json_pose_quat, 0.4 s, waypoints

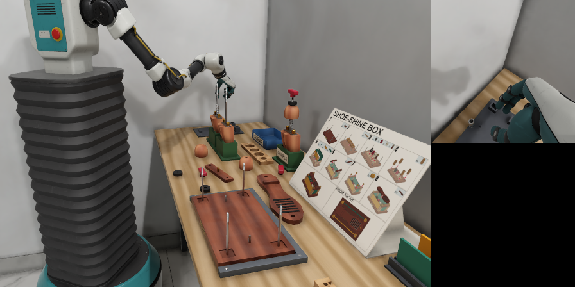R 543 -419 187, 17 34 -93, 76 -65 -10, 27, tips 15 26 124, 24 68 126, 7 68 126, -10 40 66, -22 39 59. Base. Camera -1095 -1001 536, 88 33 -33, 35 -94 -1
{"arm": {"position": [0.543, -0.419, 0.187], "rotation": [0.120, -0.896, -0.402, -0.149], "gripper": 0.027, "thumb": [0.015, 0.026, 0.124], "index": [0.024, 0.068, 0.126], "middle": [0.007, 0.068, 0.126], "ring": [-0.010, 0.040, 0.066], "little": [-0.022, 0.039, 0.059]}, "base": [0.000, 0.000, 0.000]}

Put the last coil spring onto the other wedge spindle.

{"arm": {"position": [0.583, -0.375, 0.088], "rotation": [0.048, -0.841, -0.534, -0.073], "ring": [-0.010, 0.041, 0.066], "little": [-0.021, 0.039, 0.059]}}
